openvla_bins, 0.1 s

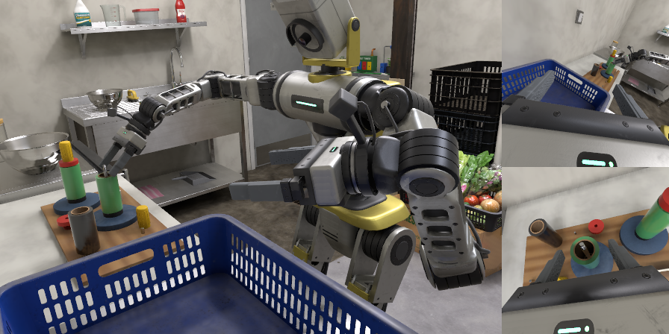R -402 2 1140, -56 81 -17, -58 -24 78, 82. L 13 8 547, -87 6 50, 44 -37 82, 110. Base. Camera 522, -6 -94 -33

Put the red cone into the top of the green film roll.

115 123 122 128 117 123 191 128 128 128 128 128 128 255 128 128 128
